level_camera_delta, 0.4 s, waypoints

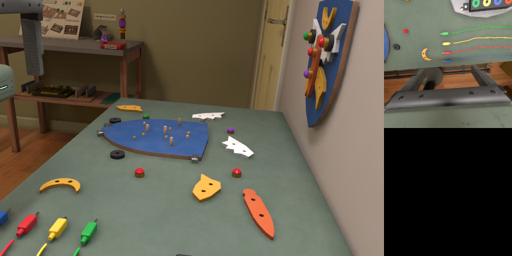R -221 98 401, 0 100 0, -10 0 -99, 110. Camera 332, 2 36 93, 100 -6 0

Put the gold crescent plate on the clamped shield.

R500510508500500500478
